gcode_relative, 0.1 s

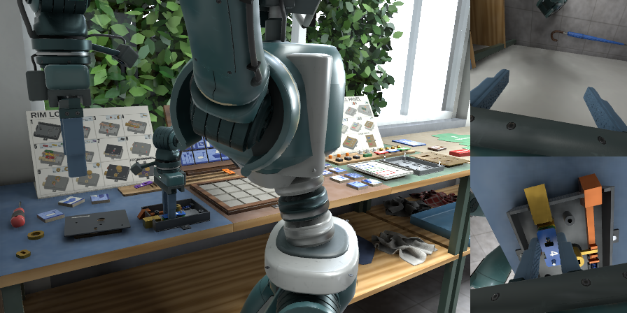R 333 -188 33, 0 0 -100, 70 -71 0, 25. L 252 299 319, -1 -1 -100, -64 76 0, 110. Base. Camera -84 737 452, 24 -94 -25, -97 -25 2

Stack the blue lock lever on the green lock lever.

T1 G91 G1 X-0.1 Y0.0 Z-2.1 A0.0 B0.0 C0.0 S0.3
